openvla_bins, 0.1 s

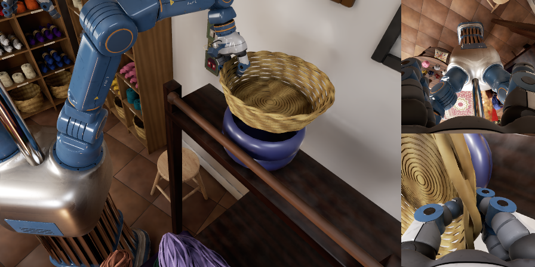R 105 -190 867, 28 82 50, -71 -17 68, 2, tips 0 -14 115, 16 11 120, -15 10 119. L -530 -385 899, -5 67 74, 100 8 -1, 115, tips 0 72 116, 15 -71 117, -15 -71 117. Camera 2047, 5 -67 -74

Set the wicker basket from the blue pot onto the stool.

124 125 131 128 126 125 0 128 128 128 128 128 128 128 128 128 128 128 128 128 128 128 255 128 128 128 128 128 128 128 128 128
